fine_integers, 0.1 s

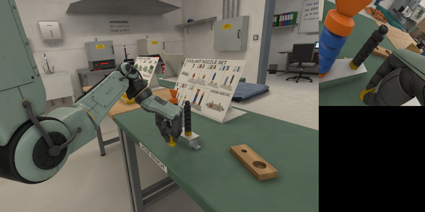R 461 67 892, 4 -6 -100, 50 -86 7, 0, tips 19 42 149, 22 67 150, 8 53 81, -13 49 73. Camera 92 -330 1200, 60 73 -33, 75 -65 -8
46107,6696,89227,29689,7958,314,0,1904,4173,14876,2242,6663,15047,815,5255,8108,-1329,4851,7270

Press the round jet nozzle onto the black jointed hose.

46087,6687,90644,29684,7943,279,0,2126,5879,14356,2442,4961,14346,815,5253,7823,-1330,4950,7060
